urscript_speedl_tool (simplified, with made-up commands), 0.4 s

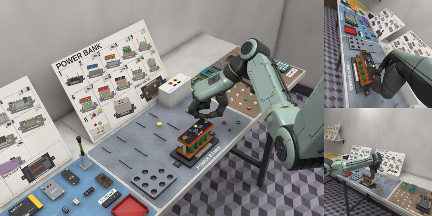R 121 744 849, -5 100 1, -100 -5 -5, 3, tips 23 39 128, 24 69 130, 8 53 78, -13 50 69. Base. Camera 1665, -2 64 77, 100 3 0

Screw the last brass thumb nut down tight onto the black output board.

speedl(in_tool([0.001, 0.001, 0.017, -0.08, 0.00, 0.00]), a=5)
rq_move(255)
set_thumb([0.000, 0.000, 0.000])
set_index([0.000, 0.000, 0.000])
set_middle([0.000, 0.000, 0.000])
set_ring([0.000, 0.000, 0.000])
set_base([0.000, 0.000, 0.000])
